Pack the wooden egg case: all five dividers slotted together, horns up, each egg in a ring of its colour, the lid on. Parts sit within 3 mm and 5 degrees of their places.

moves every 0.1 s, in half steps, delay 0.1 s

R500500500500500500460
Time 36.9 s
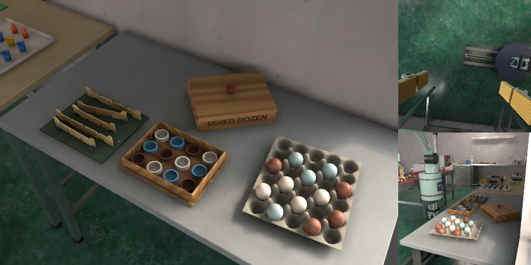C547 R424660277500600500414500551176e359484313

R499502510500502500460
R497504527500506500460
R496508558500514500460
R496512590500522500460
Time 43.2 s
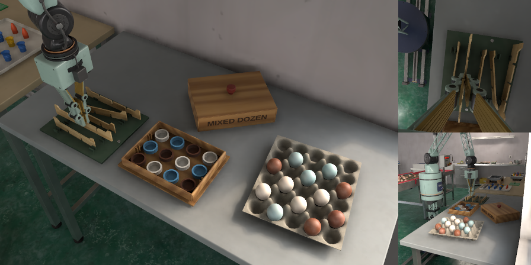C547 R413703458501600501551499586003e375510429

R579446478
R605478470
R616492466
R621500466
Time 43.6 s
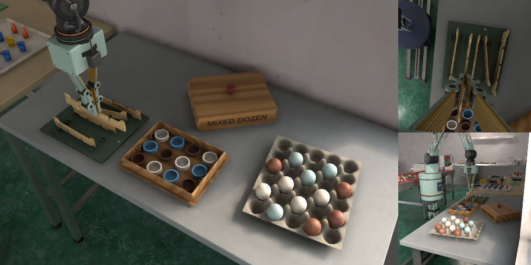C547 R428690454499600500551501586003e377506419

R620502464
R622502463
R621504466
R621504466
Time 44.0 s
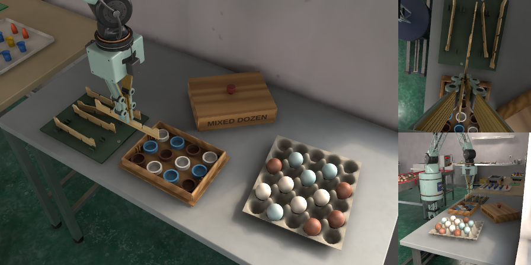C547 R453690447498600500551501586003e389513412

R618506465
R612516466
R597530472
R571538480
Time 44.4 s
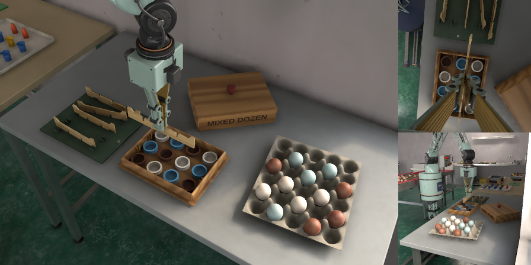C547 R477691440497600500551501586003e401524407

R544538489
R520528495
R505516497
R500506500
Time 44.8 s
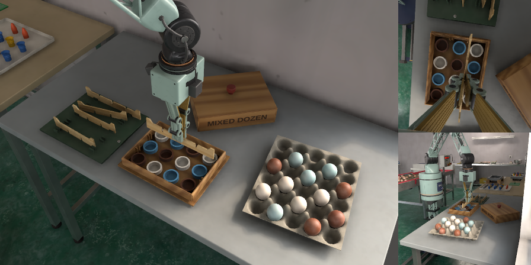C547 R488698437499600500551500586003e409533405

R498502501
hold
hold
R500506500
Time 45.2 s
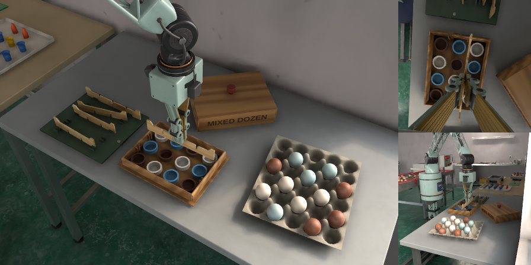C547 R488699437500600500551500586003e408533405

R500512500
R499522498
R499528498
R500534500
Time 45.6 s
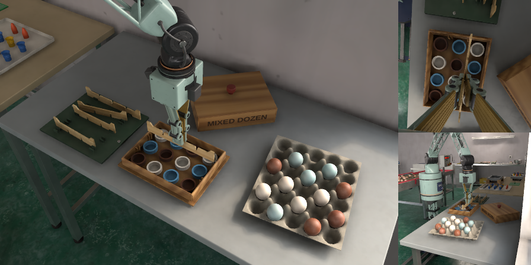C547 R488701436500600500551500586003e409534406

R500534500
R500532500
R500524500
R500516500
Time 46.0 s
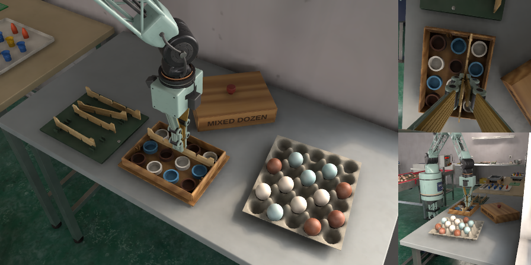C547 R488708436499600500551500586003e412539407

R500508500
hold
hold
R500502500500500500510
hold
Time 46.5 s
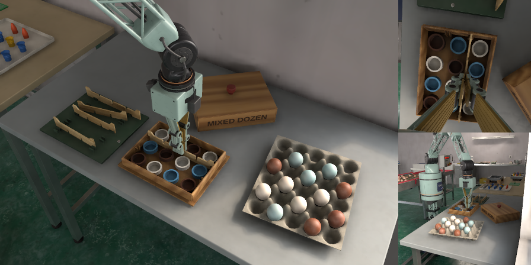C547 R488710436500600500551500586003e412540407

hold
hold
R500500500
hold
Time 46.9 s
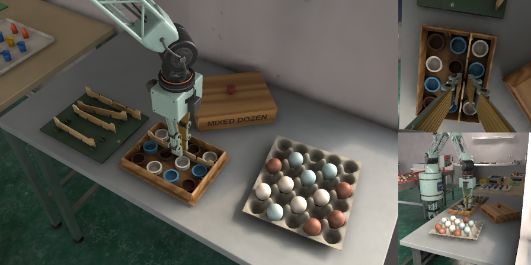C547 R488711436500600500551500586016e413540407

hold
hold
R500482500
R497464502
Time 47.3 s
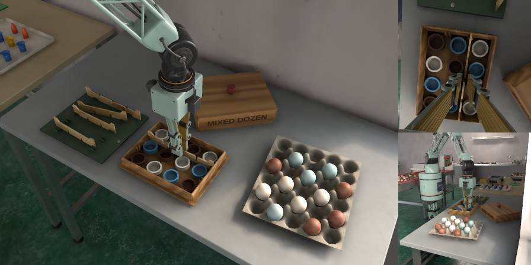C547 R488710436500600500551500586016e413540407

R481442515
R463436532
R439450555
R421474571
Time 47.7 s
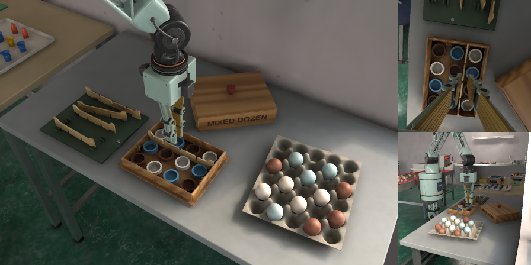C547 R483699441501600501551499586016e407532407

R409494582
R402498583
R404498582
R405500584
